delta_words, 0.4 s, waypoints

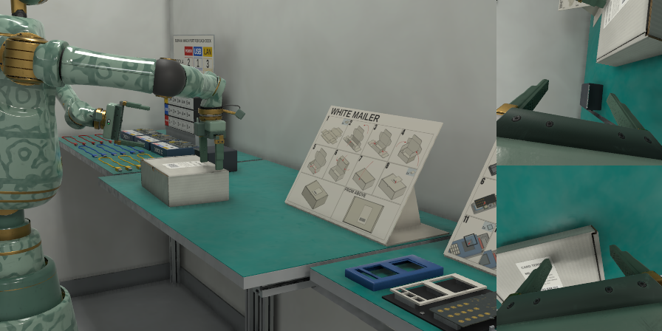R -105 341 1763, 0 100 0, 41 0 -91, 110. L -338 279 2031, 98 18 -1, -18 98 1, 110. Base. Camera 450, 0 20 98, 100 0 0

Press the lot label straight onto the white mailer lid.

R left 1 up 27 near 3 tipaway 0 L down 1 tipaway 0 B500500500
